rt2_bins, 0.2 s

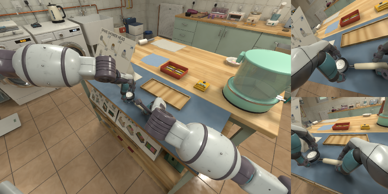R 611 193 21, 19 61 -77, 95 -30 0, 7, tips 22 37 153, 24 74 154, 9 55 79. L 650 327 49, -1 -1 -100, -99 -13 1, 73, tips 21 -11 153, 34 -105 154, 9 -105 154. Base. Head 24 44. Camera 232 33 515, 65 29 -70, 40 -91 0

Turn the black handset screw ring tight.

0 128 128 128 128 128 128 255 128 128 128 128 128 128 128 128 128 127 128 128 128 127 201 99 128 128 128 128 128 128 128 128 128 128 128 128 128 128
